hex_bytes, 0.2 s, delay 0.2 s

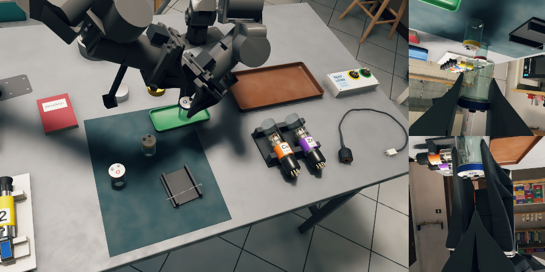R 24 454 439, 85 45 28, -36 10 93, 0. L 41 530 443, -63 61 -48, 60 -1 -80, 31. Camera 649, 12 81 57, 99 -15 0

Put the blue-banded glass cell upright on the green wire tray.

814806805800800800FFF800800800800800800A02
